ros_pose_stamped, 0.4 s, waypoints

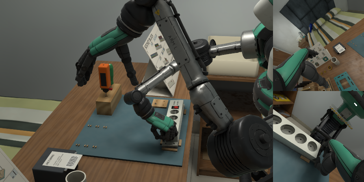R 406 -66 39, -8 1 -100, -100 1 8, 0, tips 18 35 107, 19 53 109, 6 44 66, -10 41 59, -22 41 54. L 496 299 462, 1 0 -100, -100 0 -1, 96, tips 15 12 123, 21 -106 124, 4 -106 125, -13 -107 122, -28 -104 102. Base. Camera 287 948 775, 20 -87 -45, -98 -20 -3
right_pose: {position: {x: 0.4061, y: -0.0656, z: 0.0391}, orientation: {x: 0.703, y: -0.710, z: -0.031, w: 0.026}}
right_gripper: {position: 0.0000}
right_thumb: {thumb_x: 0.0176, thumb_y: 0.0348, thumb_z: 0.1066}
right_index: {index_x: 0.0194, index_y: 0.0534, index_z: 0.1086}
right_middle: {middle_x: 0.0062, middle_y: 0.0442, middle_z: 0.0663}
right_ring: {ring_x: -0.0097, ring_y: 0.0412, ring_z: 0.0589}
right_little: {little_x: -0.0216, little_y: 0.0407, little_z: 0.0537}
left_pose: {position: {x: 0.4962, y: 0.2988, z: 0.4622}, orientation: {x: -0.707, y: 0.707, z: -0.004, w: 0.000}}
left_gripper: {position: 0.0960}
left_thumb: {thumb_x: 0.0151, thumb_y: 0.0120, thumb_z: 0.1231}
left_index: {index_x: 0.0211, index_y: -0.1057, index_z: 0.1242}
left_middle: {middle_x: 0.0040, middle_y: -0.1062, middle_z: 0.1253}
left_ring: {ring_x: -0.0125, ring_y: -0.1069, ring_z: 0.1216}
left_little: {little_x: -0.0281, little_y: -0.1044, little_z: 0.1022}
base: {forward: 0.0000, left: 0.0000, turn_left: 0.000}

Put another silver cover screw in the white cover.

right_pose: {position: {x: 0.4068, y: -0.0654, z: 0.0344}, orientation: {x: 0.703, y: -0.710, z: -0.033, w: 0.031}}
right_gripper: {position: 0.0002}
right_thumb: {thumb_x: 0.0182, thumb_y: 0.0388, thumb_z: 0.1050}
right_index: {index_x: 0.0197, index_y: 0.0507, index_z: 0.1065}
right_middle: {middle_x: 0.0062, middle_y: 0.0442, middle_z: 0.0662}
right_ring: {ring_x: -0.0098, ring_y: 0.0409, ring_z: 0.0593}
right_little: {little_x: -0.0213, little_y: 0.0408, little_z: 0.0538}
left_pose: {position: {x: 0.4963, y: 0.2990, z: 0.4621}, orientation: {x: -0.707, y: 0.707, z: -0.004, w: 0.000}}
base: {forward: 0.0000, left: 0.0001, turn_left: 0.000}
